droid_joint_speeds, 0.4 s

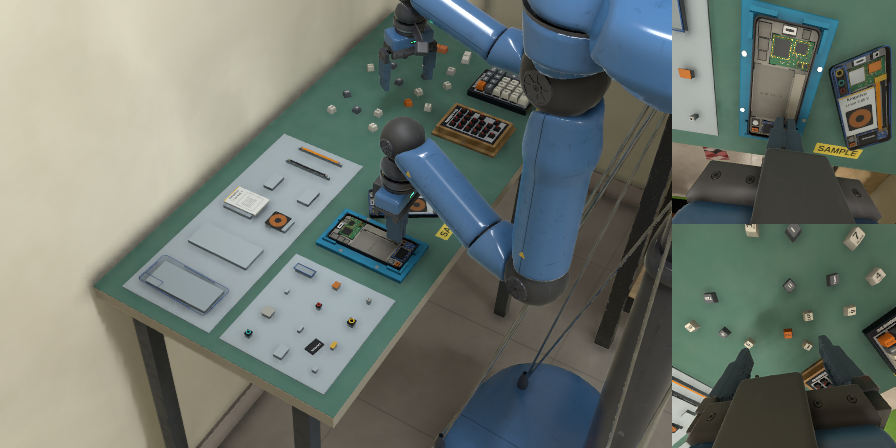R joints 2 26 78 0 -104 28, 588 -235 968, 0 0 -100, -50 -87 0, 94. L joints -14 -10 119 0 -109 18, 356 147 941, 0 0 -100, 8 -100 0, 4. Torso joints 794. Base. Camera -253 1144 2128, 42 -57 -71, -80 -60 0

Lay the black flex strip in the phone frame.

[0.00, -0.01, 0.03, 0.00, -0.01, 0.00, 0.00, -0.02, 0.55, -0.55, 0.00, 0.01, 0.02, 0.85, 0.000, 0.000, 0.000, 0.000]
